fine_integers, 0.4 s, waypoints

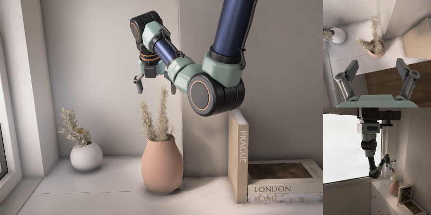R 411 208 369, 46 -7 -89, -17 -99 -1, 94. Base. Camera -723 149 630, 96 4 -27, 3 -100 -4
41077,20840,36890,30125,-2567,7413,9406,0,0,0

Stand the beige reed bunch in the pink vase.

40074,20947,38026,30123,-2562,7329,9600,12,25,0
